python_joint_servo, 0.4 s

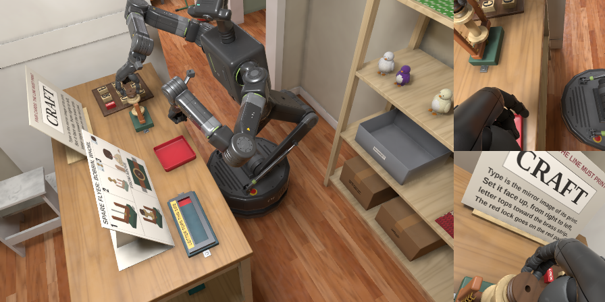R joints 130 30 -98 111 81 -94 99, 497 -97 994, 0 2 -100, 93 -36 -1, 36, tips 14 20 124, 24 72 126, 6 71 125, -10 41 57, -22 41 51. L joints 88 48 -51 121 110 -103 17, 340 164 949, -39 23 -89, -37 85 38, 52, tips 15 -1 125, 15 -92 126, 6 -44 74, -10 -41 66, -21 -39 59. Torso joints 175. Base. Camera 630 1117 1852, -27 -60 -75, -87 49 -8
right.servo_j([2.275, 0.523, -1.708, 1.934, 1.413, -1.634, 1.735])
right.gripper.move(0.036)
right.move_thumb(0.014, 0.020, 0.124)
right.move_index(0.024, 0.072, 0.126)
right.move_middle(0.006, 0.071, 0.125)
right.move_ring(-0.010, 0.041, 0.057)
right.move_little(-0.022, 0.041, 0.051)
left.servo_j([1.528, 0.845, -0.891, 2.104, 1.912, -1.789, 0.297])
left.gripper.move(0.052)
left.move_thumb(0.015, -0.001, 0.125)
left.move_index(0.015, -0.092, 0.126)
left.move_middle(0.006, -0.044, 0.074)
left.move_ring(-0.010, -0.041, 0.066)
left.move_little(-0.021, -0.039, 0.059)
torso.move(0.175)
base.move(0.000, 0.000, 0.000)

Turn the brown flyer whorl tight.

right.servo_j([2.439, 0.187, -2.017, 1.585, 1.854, -1.827, 2.423])
right.gripper.move(0.021)
right.move_thumb(0.018, 0.039, 0.120)
right.move_index(0.023, 0.062, 0.123)
right.move_middle(0.006, 0.063, 0.123)
right.move_ring(-0.011, 0.043, 0.056)
right.move_little(-0.021, 0.041, 0.051)
left.servo_j([1.524, 0.846, -0.892, 2.103, 1.908, -1.787, 0.293])
left.move_middle(0.006, -0.043, 0.074)
left.move_little(-0.021, -0.039, 0.060)
